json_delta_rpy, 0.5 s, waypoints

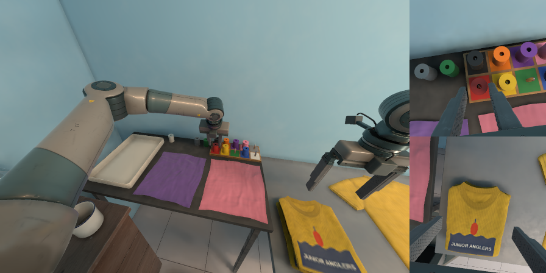R 457 -325 1008, 0 0 -100, 1 -100 0, 128. L 711 77 928, 38 0 -92, -1 -100 0, 40. Base. Head 11 36. Camera 142 16 1382, 79 16 -58, 20 -98 0

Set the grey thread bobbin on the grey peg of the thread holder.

{"right": {"position": {"x": 0.2, "y": 0.2, "z": 0.0}, "rotation": {"roll": -0.1, "pitch": 0.0, "yaw": 0.0}}, "left": {"position": {"x": 28.7, "y": 84.0, "z": 21.8}, "rotation": {"roll": 0.0, "pitch": 0.2, "yaw": 0.0}}, "base": {"forward": 0.1, "left": 0.1, "turn_left": 0.0}}
